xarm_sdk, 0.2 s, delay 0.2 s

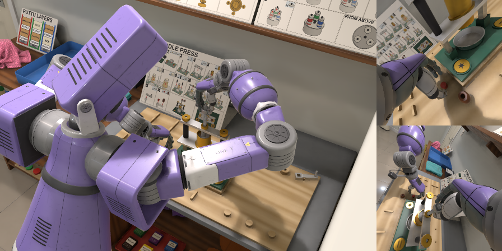R 488 -106 296, 0 0 -100, 35 94 0, 21, tips 15 29 125, 24 65 126, 7 66 125, -10 40 65. L 448 57 49, 0 -1 -100, -96 28 0, 45, tips 15 -17 124, 24 -76 125, 6 -77 125, -10 -40 66. Base. Camera -414 -585 1100, 65 39 -65, 52 -85 1
right.set_servo_cartesian([487.9, -105.5, 296.1, -179.7, 0.0, 159.5])
right.set_gripper_position(190)
right.move_thumb(14.7, 28.9, 124.5)
right.move_index(23.7, 65.0, 125.5)
right.move_middle(6.6, 65.7, 125.5)
right.move_ring(-10.2, 40.2, 64.9)
left.set_servo_cartesian([447.7, 57.1, 49.4, -180.0, -0.3, -106.3])
left.set_gripper_position(394)
left.move_thumb(15.3, -16.8, 124.3)
left.move_index(23.9, -75.8, 125.1)
left.move_middle(6.5, -76.8, 125.5)
left.move_ring(-9.8, -40.1, 66.3)
base.move(0.0, 0.0, 0.0)

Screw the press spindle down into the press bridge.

right.set_servo_cartesian([488.2, -105.1, 295.8, -180.0, 0.3, 122.8])
right.set_gripper_position(50)
right.move_thumb(16.9, 42.9, 120.2)
right.move_index(22.8, 58.2, 123.0)
right.move_middle(5.8, 57.4, 122.1)
right.move_ring(-10.2, 40.2, 60.8)
left.set_servo_cartesian([447.6, 57.3, 49.3, -180.0, -0.3, -106.3])
left.move_thumb(16.1, -16.2, 124.4)
left.move_index(23.6, -75.4, 125.1)
left.move_ring(-9.8, -39.8, 66.2)
